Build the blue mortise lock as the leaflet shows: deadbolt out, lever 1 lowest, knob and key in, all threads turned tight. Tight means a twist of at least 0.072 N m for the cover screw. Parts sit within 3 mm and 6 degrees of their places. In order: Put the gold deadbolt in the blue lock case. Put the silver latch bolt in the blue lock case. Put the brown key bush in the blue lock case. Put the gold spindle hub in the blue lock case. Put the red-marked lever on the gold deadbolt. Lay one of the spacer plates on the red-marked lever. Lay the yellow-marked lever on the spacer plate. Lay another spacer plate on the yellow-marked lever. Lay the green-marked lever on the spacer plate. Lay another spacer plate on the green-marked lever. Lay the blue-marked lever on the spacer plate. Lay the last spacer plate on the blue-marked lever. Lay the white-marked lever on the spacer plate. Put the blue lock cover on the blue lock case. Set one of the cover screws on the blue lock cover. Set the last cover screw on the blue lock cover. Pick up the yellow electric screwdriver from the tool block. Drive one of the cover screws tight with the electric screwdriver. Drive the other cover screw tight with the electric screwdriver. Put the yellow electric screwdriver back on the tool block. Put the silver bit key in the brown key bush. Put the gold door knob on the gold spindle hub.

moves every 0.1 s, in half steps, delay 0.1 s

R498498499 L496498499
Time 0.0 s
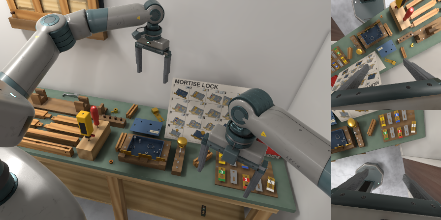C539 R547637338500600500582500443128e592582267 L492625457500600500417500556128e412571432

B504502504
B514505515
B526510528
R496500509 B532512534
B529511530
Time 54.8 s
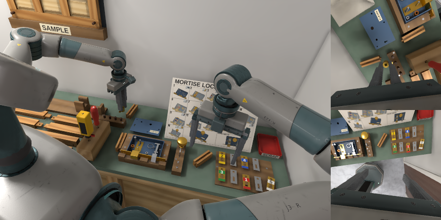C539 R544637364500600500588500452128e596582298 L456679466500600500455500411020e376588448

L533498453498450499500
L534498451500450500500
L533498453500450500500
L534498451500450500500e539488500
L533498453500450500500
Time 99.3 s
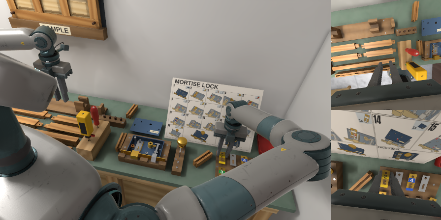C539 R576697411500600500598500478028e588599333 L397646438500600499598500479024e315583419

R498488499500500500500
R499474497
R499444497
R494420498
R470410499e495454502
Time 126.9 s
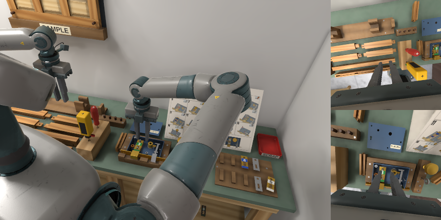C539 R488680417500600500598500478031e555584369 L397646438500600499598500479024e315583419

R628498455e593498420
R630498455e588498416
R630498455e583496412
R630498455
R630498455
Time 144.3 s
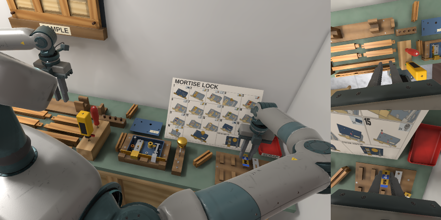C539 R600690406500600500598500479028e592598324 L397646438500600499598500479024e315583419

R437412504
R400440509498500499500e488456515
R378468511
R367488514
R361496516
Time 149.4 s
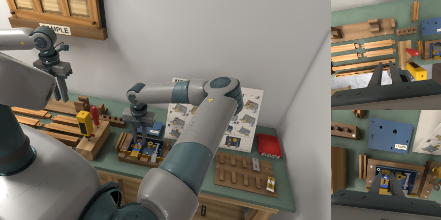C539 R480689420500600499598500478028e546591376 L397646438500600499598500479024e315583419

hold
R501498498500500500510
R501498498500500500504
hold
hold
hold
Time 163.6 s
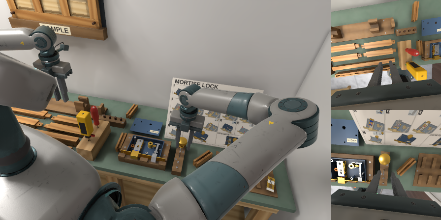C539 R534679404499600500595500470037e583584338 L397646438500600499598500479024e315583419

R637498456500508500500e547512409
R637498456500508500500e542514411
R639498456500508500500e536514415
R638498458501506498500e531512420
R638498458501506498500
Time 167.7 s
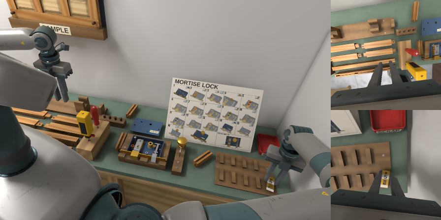C539 R621697379500600500590500456028e598601301 L397646438500600499598500479024e315583419

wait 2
R500486500
R500470500
R500440500e498468499
R492416499
R465406508
R433416518498498499500
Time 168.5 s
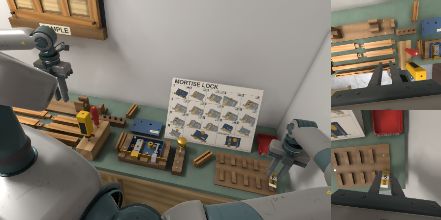C539 R619686379500600501590500456028e598595299 L398646438500600499598500479024e315583419

R399444528498494499500
R380470536499492502500e493476525
R366488537499492502500
R364496538
R362498537499494502500
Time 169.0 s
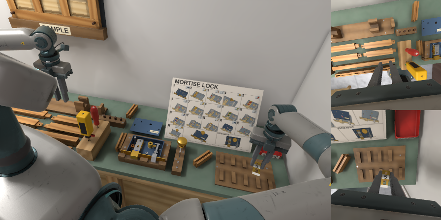C539 R596679386501600500592499460028e597590304 L397646438500600499598500479024e315583419

R362498537499494502500e485488561
R362498537502492501500e481484566
R362498537502492501500e477480572
R362498537
R362498537499494502500
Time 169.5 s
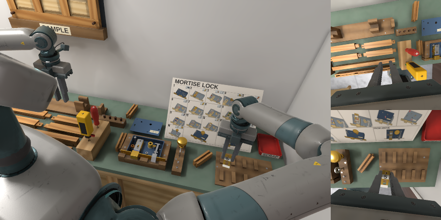C539 R568679394501600500593499464028e593587317 L397646438500600499598500479024e315583419

R362498537499494502500
R362500537499492502500e461492592
R364500536501492503500e453490596
R364498538502492501500
R364498536
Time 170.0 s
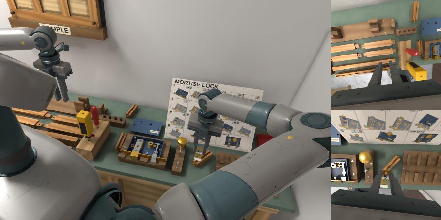C539 R540679402500600500595500469028e584584335 L397646438500600499598500479024e315583419

R364498538500494500500
R364498538499494502500e431496598
R364498538501492503500e425498596
R364498536501492503500e420500594
R364498536e414502591
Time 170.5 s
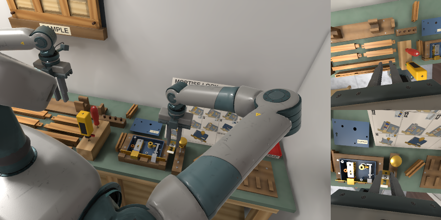C539 R512679411500600500596500473028e570583356 L397646438500600499598500479024e315583419

R364498536500494500500e408506589
R366500537502494501500e401506586
R377508532502494501500
R391518529502494501500
R425528518
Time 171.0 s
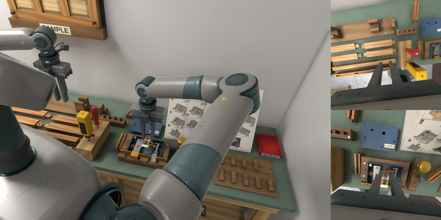C539 R485680418500600500597500477028e551584372 L397646438500600499598500479024e315583419

R458534510
R487524501
hold
R501502496
hold
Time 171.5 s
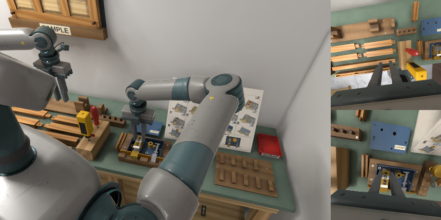C539 R480685420500600500598500478028e547588376 L397646438500600499598500479024e315583419

hold
hold
hold
R503498497
hold
hold
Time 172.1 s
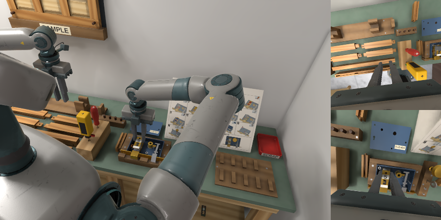C539 R480685420500600500598500478028e547588376 L397646438500600499598500479024e315583419

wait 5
R501500498
R501504498497502501500
R501510496
R501516496
R501516496500500500500
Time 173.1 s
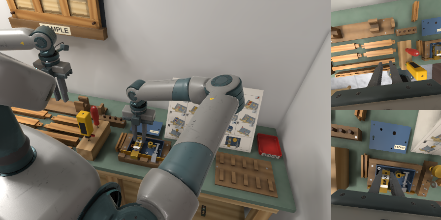C539 R480686420500600499597500478028e547589376 L397646438500600499598500479024e315583419

R501512498
hold
hold
hold
R501500498500500500510
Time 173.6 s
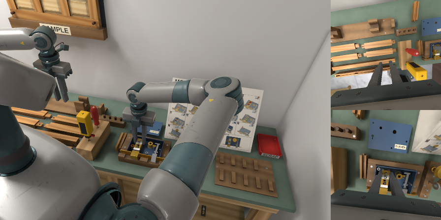C539 R480688420500600499597500478028e547590376 L397646438500600499598500479024e315583419

R501500498500500500504
hold
R500498496
hold
hold
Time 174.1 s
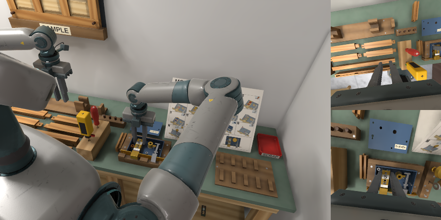C539 R480689420500600499597500478032e547591376 L397646438500600499598500479024e315583419

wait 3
R501488498
R501478498
R501470503500494500500
R503472508500486500500e496486500
R504480517500474500500e492494503
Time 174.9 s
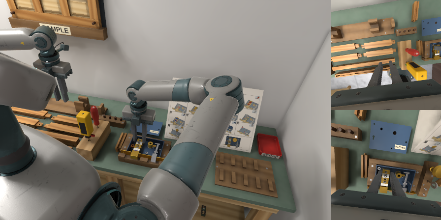C539 R480685420500600499598500480032e547589376 L397646438500600499598500479024e315583419

R506490524500464500540e492502505
R508496531500456500540
R507498533502452501540
R508498535502450501540
R506498534502450501540
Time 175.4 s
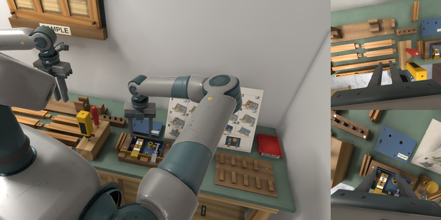C539 R482684427500600499599500510100e545590377 L397646438500600499598500479024e315583419

R506498534500450500500
R506498534500452500500
R506498534502452501500e483510511
R508498535502452501500
R509498533502450501500
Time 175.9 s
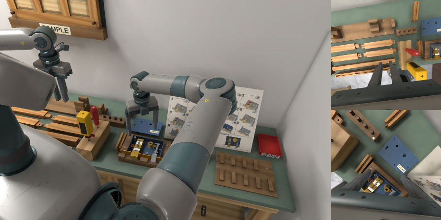C539 R483684434500600499590501544112e543593379 L397646438500600499598500479024e315583419

R509498533503450499500
R506498534503450499500
R506498534502450501500
R506498534500450500500
R509498533500452500500
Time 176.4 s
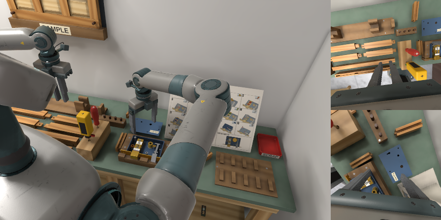C539 R484684442500600499569501573112e540596381 L397646438500600499598500479024e315583419

R506498534502452501500
R506498534502452501500e476510512
R507498533502450501500
R509500533501450498500
R508516531503454499500
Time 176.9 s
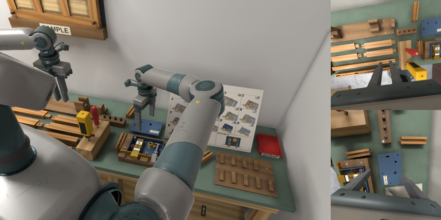C539 R486684449500600499540501592112e536598383 L397646438500600499598500479024e315583419

R506532528502460501500
R504542517502474501500
R503540508500486500500
R502526501
R501514498
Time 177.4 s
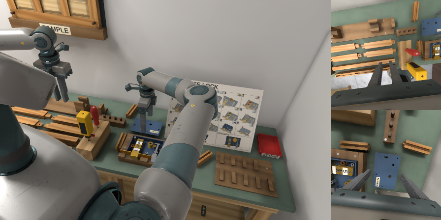C539 R486691453500600499522501598112e533604384 L397646438500600499598500479024e315583419

hold
hold
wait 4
R500506496
R500514496
R500522496
